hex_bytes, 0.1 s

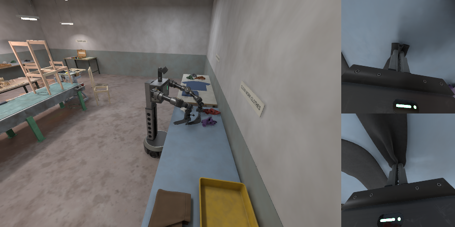R 266 1166 1718, 1 100 0, 36 0 -93, 4. L 480 1166 1954, 1 100 0, 97 -1 -26, 4. Base. Camera 1180, 1 50 86, 100 -2 0

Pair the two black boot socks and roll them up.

8037FB7F3800800800FBF7FB8007ED800800800FFF800800800
